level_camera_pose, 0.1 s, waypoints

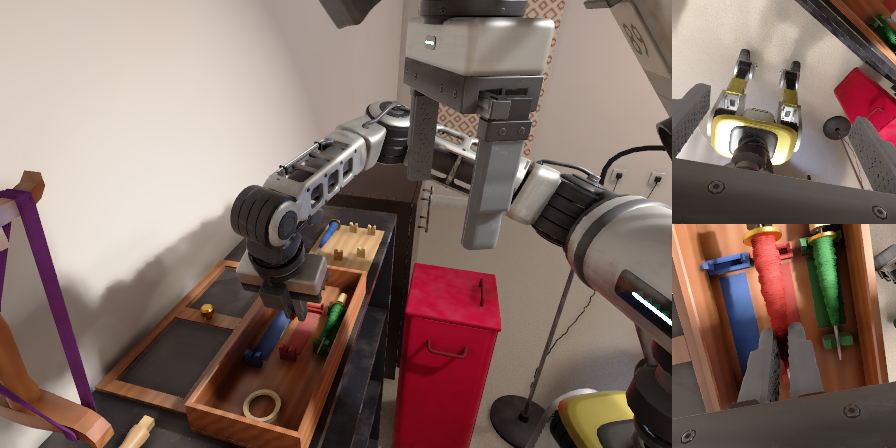R -62 400 473, 9 94 33, 96 0 -27, 9. L 84 123 283, 0 100 0, -14 0 99, 110. Base. Camera 469, 0 47 88, 100 0 0
R485600368509594533596500473009 L521531321500600500486500599110 B500500500

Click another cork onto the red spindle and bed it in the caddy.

R485605369510594533596500473000
